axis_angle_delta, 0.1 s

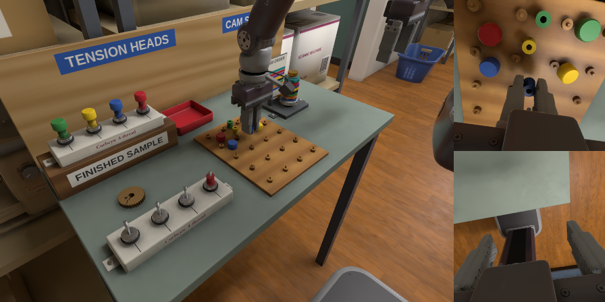R 332 -160 211, 0 0 -100, 0 -100 0, 94. L 496 177 54, 0 0 -100, -1 -100 0, 17. Base. Camera 87 637 454, 58 -53 -62, -67 -74 1

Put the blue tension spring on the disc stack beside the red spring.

right position: 0.0 0.0 0.0; rotation: -0.11 -0.99 -0.03 0.1
left position: -1.0 3.0 2.6; rotation: -0.29 0.96 -0.01 0.2; gripper: 1.0
base: 0.0 0.0 0.0
